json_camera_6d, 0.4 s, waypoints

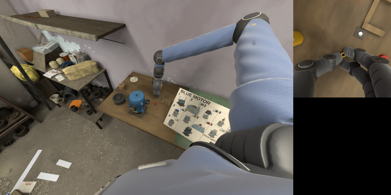R 92 -32 933, 1 65 76, -11 76 -64, 0, tips 0 -11 176, 15 12 179, -15 5 175. Base. Head -20 49. Camera 711, 0 -65 -76
{"arm": {"position": [0.092, -0.032, 0.933], "rotation": [0.994, 0.081, -0.077, -0.112, 0.757, -0.644], "gripper": 0.000, "thumb": [0.000, -0.011, 0.176], "index": [0.015, 0.012, 0.179], "middle": [-0.015, 0.005, 0.175]}, "base": [0.000, 0.000, 0.000], "head": [-0.345, 0.855]}

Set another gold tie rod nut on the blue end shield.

{"arm": {"position": [0.091, -0.047, 0.871], "rotation": [0.983, -0.139, 0.117, 0.182, 0.749, -0.637], "gripper": 0.000, "thumb": [0.000, -0.003, 0.172], "index": [0.015, 0.003, 0.175], "middle": [-0.015, 0.004, 0.175]}, "base": [0.000, 0.000, 0.000], "head": [-0.343, 0.853]}
